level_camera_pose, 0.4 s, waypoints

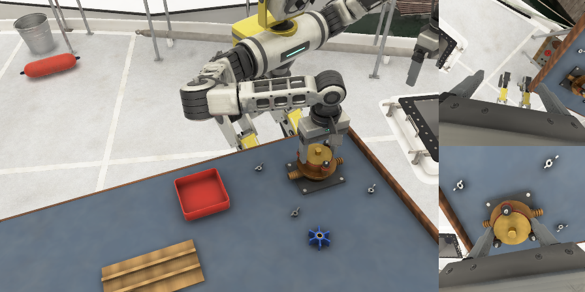R 196 717 645, 0 100 0, -95 0 -30, 75. L 488 601 804, 0 100 0, -83 0 -56, 110. Base. Camera 1642, -6 72 69, 100 8 0
R549679411500600500405500470075 L622650451500600500417500444110 B500500500

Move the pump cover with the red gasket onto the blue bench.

R549674411500600500405500470068
